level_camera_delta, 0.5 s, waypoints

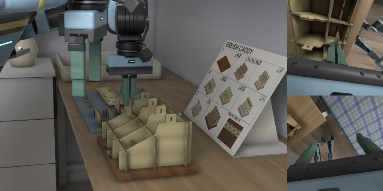R -93 158 733, 0 100 1, -10 1 -99, 110. L -34 286 1095, -1 100 1, -96 0 -27, 3. Base. Camera 1200, 0 24 97, 100 -2 0

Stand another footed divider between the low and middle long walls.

R500500500 L504525485500500500497 B500500500
